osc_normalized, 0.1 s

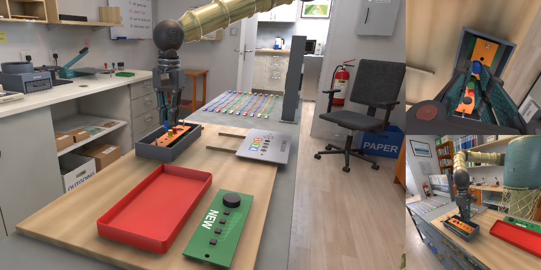R 809 97 126, 1 0 -100, 95 33 1, 15. Camera 235 671 367, 57 -74 -34, -78 -62 3

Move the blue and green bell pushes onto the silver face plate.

[-0.108, -0.083, -0.002, 0.000, 0.000, 0.000, 0.77]
